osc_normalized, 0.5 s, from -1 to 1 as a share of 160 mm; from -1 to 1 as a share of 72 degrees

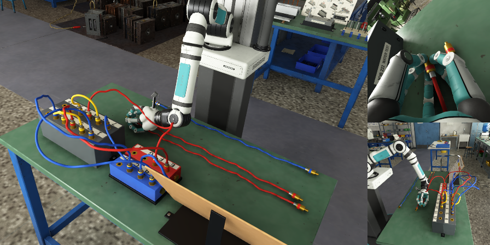R 581 -95 36, 8 -92 -38, -3 37 -93, 20, tips 0 -17 146, 15 -4 147, 11 15 146, -11 15 146, -14 -5 147. Base. Camera 1390 678 798, -70 -44 -57, -57 82 6

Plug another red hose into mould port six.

[0.000, 0.000, 0.000, 0.000, 0.000, 0.000, 0.99, 0.000, 0.047, -0.025, -0.073, 0.028, -0.045, -0.044, -0.067, -0.043, 0.051, -0.064, -0.043, 0.075, 0.026, -0.051, 0.000, 0.000, 0.000]
